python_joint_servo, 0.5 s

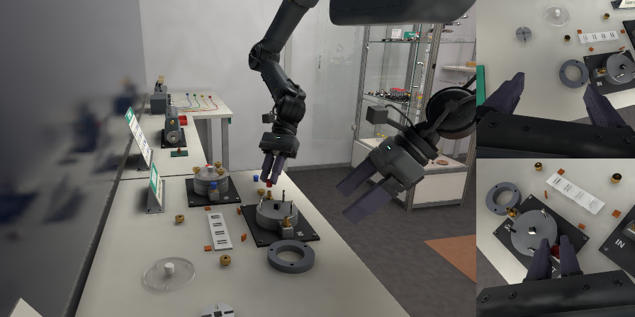R joints 10 45 -83 117 24 -44 -148, 297 -65 946, 54 37 -75, 57 -82 0, 17. L joints -39 36 11 128 -43 -27 -144, 331 264 1030, 55 -38 -74, -57 -82 0, 94. Torso joints 639. Base. Camera 742 680 1299, -41 -85 -33, -90 43 -1
right.servo_j([0.175, 0.790, -1.447, 2.039, 0.419, -0.767, -2.575])
right.gripper.move(0.017)
left.servo_j([-0.676, 0.635, 0.187, 2.232, -0.753, -0.475, -2.508])
left.gripper.move(0.094)
torso.move(0.639)
base.move(0.000, 0.000, 0.000)

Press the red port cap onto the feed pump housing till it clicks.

right.servo_j([0.165, 0.754, -1.458, 1.935, 0.420, -0.697, -2.559])
right.gripper.move(0.000)
